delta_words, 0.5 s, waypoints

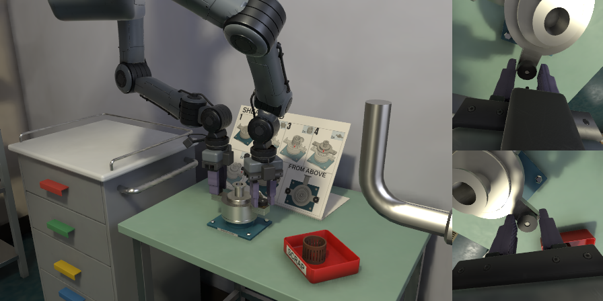R 93 496 1025, 0 100 0, 96 0 29, 36. L -31 493 1114, 0 100 0, -45 0 -89, 36. Base. Camera 593, 0 32 95, 100 1 0

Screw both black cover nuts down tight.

R left 1 up 1 cw 13 close 20 L right 0 cw 13 close 20 B500500500
